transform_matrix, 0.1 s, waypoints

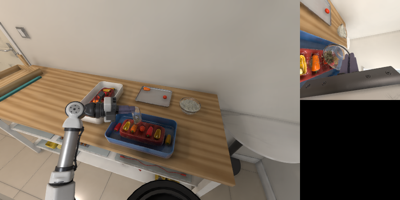R 588 202 155, 49 -84 -23, 12 -20 97, 3. Base. Head 16 43. Camera 250 22 562, 71 20 -68, 27 -96 0
matrix: 0.865 0.116 0.489 0.588 0.502 -0.199 -0.841 0.202 0.000 0.973 -0.231 0.155; gripper: 0.003
base: 0.000 0.000 0.000
head: 0.273 0.749

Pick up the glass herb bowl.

matrix: 0.866 0.138 0.481 0.587 0.500 -0.240 -0.832 0.175 0.001 0.961 -0.277 0.156; gripper: 0.000
base: 0.000 -0.001 0.000
head: 0.272 0.749
